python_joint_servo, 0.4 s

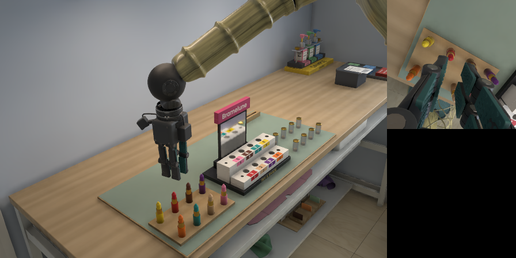R joints 137 1 47 94 -36 -60 45, 688 146 1012, 0 -1 -100, 22 -98 1, 22. Torso joints 555. Base. Camera 82 685 1519, 63 -64 -44, -73 -68 -5
arm.servo_j([2.390, 0.013, 0.815, 1.646, -0.632, -1.039, 0.794])
arm.gripper.move(0.022)
torso.move(0.555)
base.move(0.000, 0.000, 0.000)

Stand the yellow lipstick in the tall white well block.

arm.servo_j([2.368, -0.089, 0.796, 1.612, -0.588, -0.975, 1.003])
